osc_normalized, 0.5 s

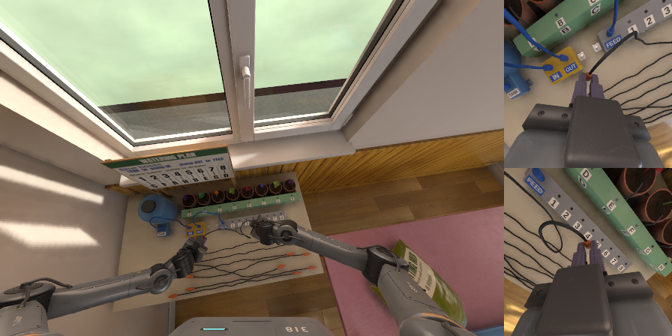R 307 -18 138, 27 21 -94, 88 -45 15, 11. L 231 242 126, 41 -6 -91, -49 -86 -16, 10. Base. Head 0 66. Camera 219 0 1018, 41 0 -91, 0 -100 0

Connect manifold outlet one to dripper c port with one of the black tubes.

[0.031, 0.503, -0.014, 0.448, -0.119, -0.209, 0.99, 0.476, -0.179, 0.022, -0.279, -0.254, 0.200, 1.00, 0.000, 0.000, 0.000, 0.000, 0.000]
